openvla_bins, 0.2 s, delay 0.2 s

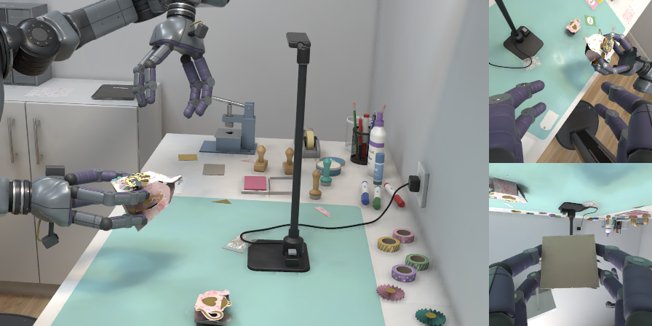R -202 64 1204, 93 3 37, -35 -28 89, 75, tips 22 -50 176, 22 45 176, -22 42 176, -22 -45 176. L -150 -123 1373, -9 99 -13, -78 -15 -61, 99, tips 22 63 177, 22 -55 176, -22 -55 176, -22 55 176. Camera 623, 3 -95 -32

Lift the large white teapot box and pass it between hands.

123 112 130 137 136 101 102 128 128 128 128 128 128 128 128 128 128 128 128 115 132 107 100 129 131 172 128 128 128 128 128 128 128 128 128 128 128 128
